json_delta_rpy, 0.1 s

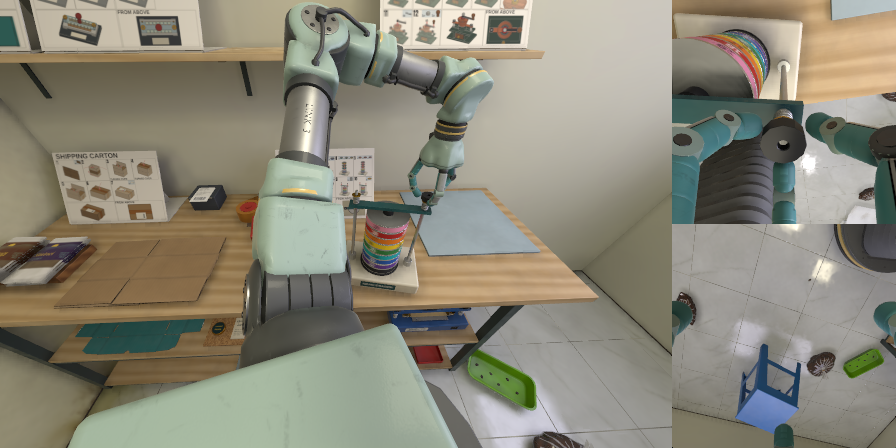R 281 -518 320, 1 0 -100, 42 91 0, 140, tips 0 -79 146, 67 39 146, -68 39 147. L 410 476 325, 0 0 -100, 99 13 0, 37, tips 0 27 146, 23 -14 146, -22 -13 146. Base. Head 74 41. Camera 47 81 646, 21 73 -66, 96 -28 0

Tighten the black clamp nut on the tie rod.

{"left": {"position": {"x": 0.2, "y": -0.2, "z": -0.9}, "rotation": {"roll": 0.0, "pitch": -0.1, "yaw": 12.7}}}
